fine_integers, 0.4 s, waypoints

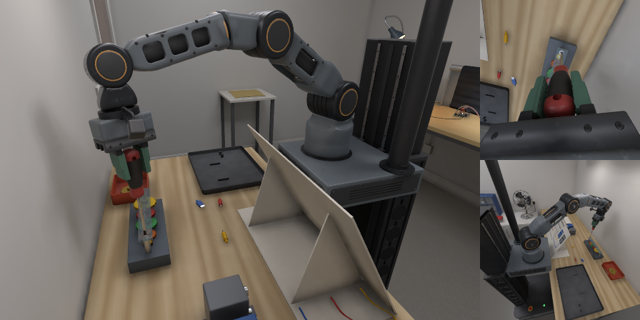R 620 190 251, -6 10 -99, 88 47 -1, 31. Base. Camera 566 717 498, -26 -86 -43, -96 29 -1
62007,18968,25056,-15566,-26040,-839,3147,0,0,0

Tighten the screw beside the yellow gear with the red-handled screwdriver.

61976,18983,25346,-15600,-26090,-768,0,3,-2,1
